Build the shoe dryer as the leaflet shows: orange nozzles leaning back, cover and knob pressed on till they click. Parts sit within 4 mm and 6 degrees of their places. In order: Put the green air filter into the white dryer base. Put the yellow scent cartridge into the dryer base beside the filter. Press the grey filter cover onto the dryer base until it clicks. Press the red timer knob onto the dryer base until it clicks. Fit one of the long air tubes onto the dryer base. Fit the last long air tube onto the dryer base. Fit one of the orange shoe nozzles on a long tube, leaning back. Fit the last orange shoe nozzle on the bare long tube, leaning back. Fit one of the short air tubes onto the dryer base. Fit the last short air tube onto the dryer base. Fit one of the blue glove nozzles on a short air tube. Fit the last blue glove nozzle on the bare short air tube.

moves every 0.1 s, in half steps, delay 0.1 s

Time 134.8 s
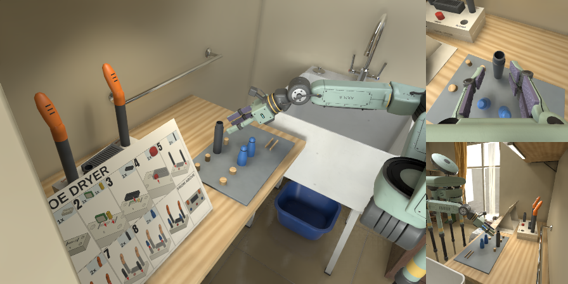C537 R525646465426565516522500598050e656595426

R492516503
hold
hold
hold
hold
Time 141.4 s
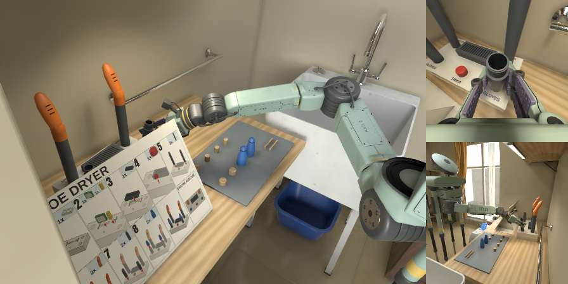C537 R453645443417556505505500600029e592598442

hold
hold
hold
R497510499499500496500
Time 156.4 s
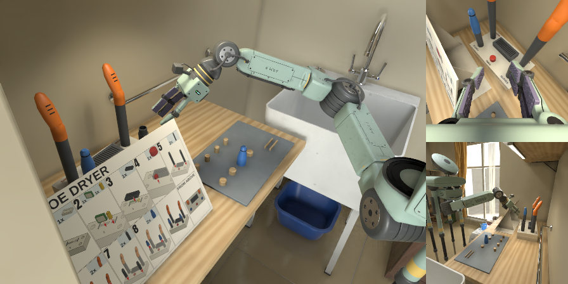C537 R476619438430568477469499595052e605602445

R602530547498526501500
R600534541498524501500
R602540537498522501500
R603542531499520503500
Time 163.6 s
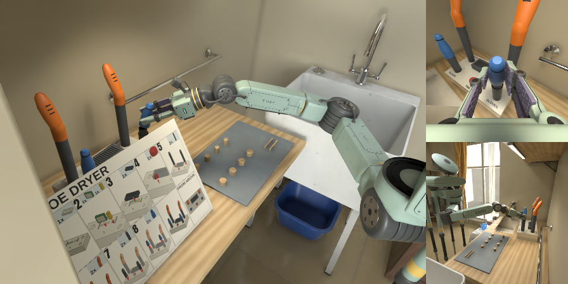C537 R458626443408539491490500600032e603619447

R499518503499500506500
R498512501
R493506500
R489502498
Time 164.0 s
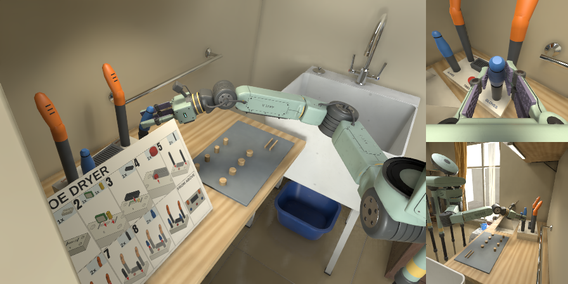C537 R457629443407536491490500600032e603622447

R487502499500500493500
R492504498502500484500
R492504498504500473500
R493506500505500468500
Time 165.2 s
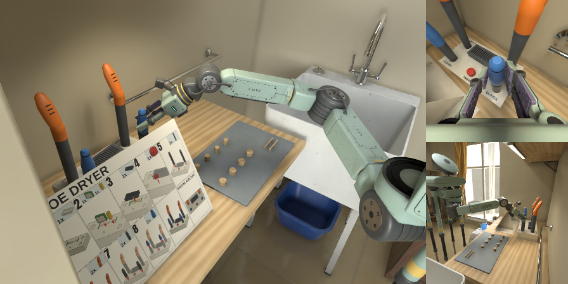C537 R454632443424564493490500600032e589607444

R501512502
R501506502500500500517
hold
hold
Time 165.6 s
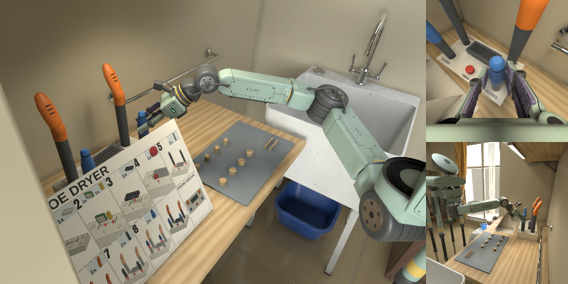C537 R454633443424565493490500600039e589608444

hold
hold
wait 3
R510492500
R521480503
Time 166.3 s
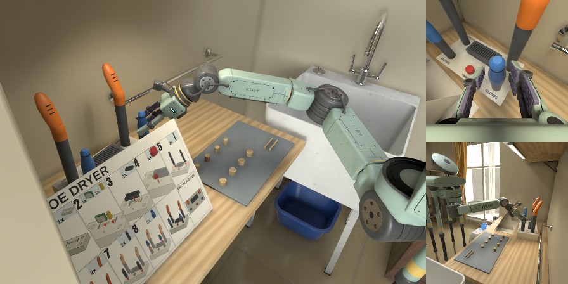C537 R454633443424565493490500600049e590607444

R542460505
R559446506
R572428507
R572418507
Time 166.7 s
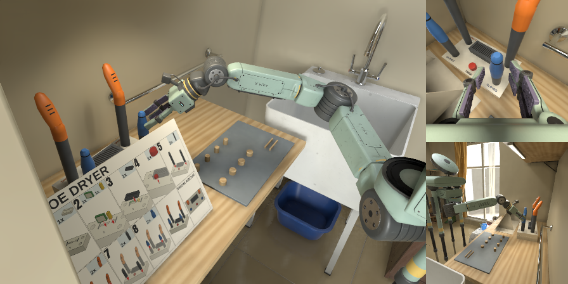C537 R464624444424565493491499600049e600603445

R564418505
R554424505
R538444503
R522464504
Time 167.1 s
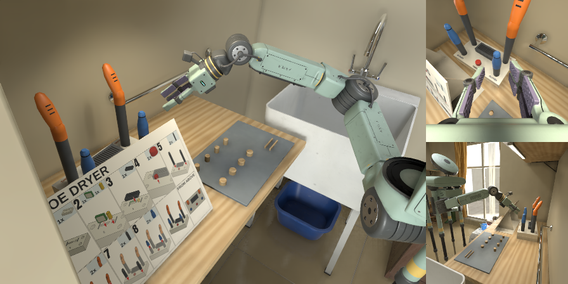C537 R476608445424564493491499600049e609597443

R508484502
R503494501
hold
hold
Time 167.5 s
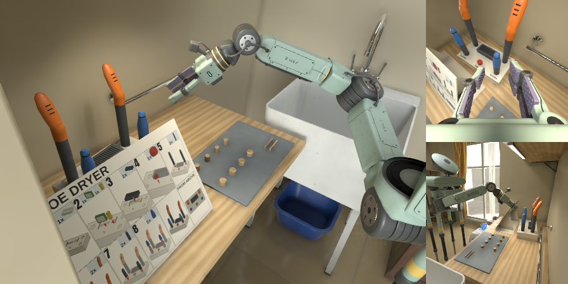C537 R478605445424565493490500600049e609596443

hold
hold
hold
hold
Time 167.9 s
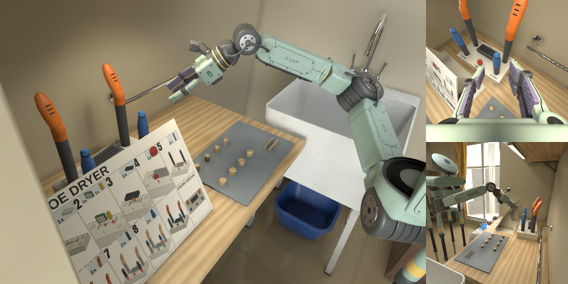C537 R478605445424565493490500600049e609596443

hold
hold
hold
hold
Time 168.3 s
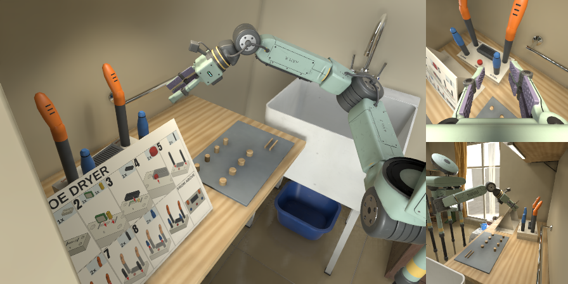C537 R478605445424565493490500600049e609596443

done
